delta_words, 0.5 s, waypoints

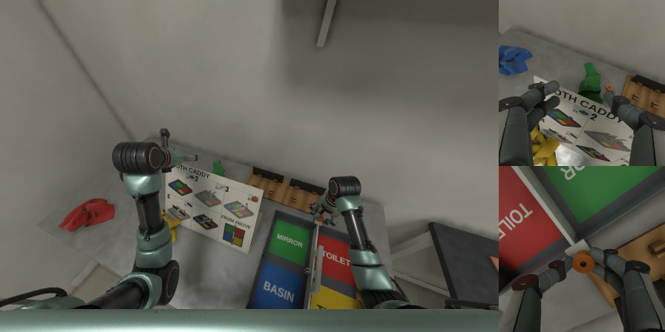R 303 677 300, 0 100 0, -61 0 79, 20, tips 0 -19 146, 12 18 147, -12 19 146. L -238 428 414, 0 72 69, 100 0 0, 59, tips 0 39 146, 12 -38 147, -12 -38 147. Base. Head 0 49. Camera 1555, 0 75 66, 100 0 0

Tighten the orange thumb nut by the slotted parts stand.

R left 2 cw 60 close 15t500509497i500494498m500493498 L right 0 tipaway 0 open 1t500500500i500500500m500500500 B500500500
